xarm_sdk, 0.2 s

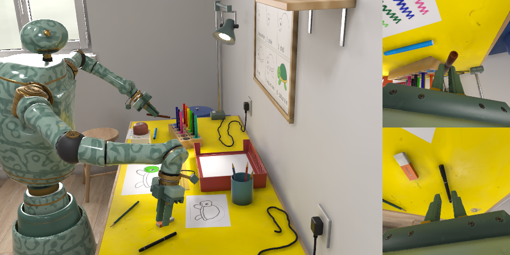R 521 -510 74, -21 -15 -97, 58 -82 0, 23. L 475 508 82, 69 -13 -71, 42 87 25, 11. Base. Camera 578 -1602 769, 4 94 -35, 100 -6 -4
right.set_servo_cartesian([520.9, -510.1, 74.0, -180.0, 15.1, 35.4])
right.set_gripper_position(179)
left.set_servo_cartesian([474.9, 508.4, 82.4, 160.9, 40.8, 141.6])
left.set_gripper_position(87)
base.move(0.0, 0.0, 0.0)

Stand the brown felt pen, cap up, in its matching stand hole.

right.set_servo_cartesian([520.9, -510.0, 74.2, -180.0, 15.1, 35.4])
left.set_servo_cartesian([472.9, 499.7, 88.9, 156.5, 38.7, 135.3])
left.set_gripper_position(2)
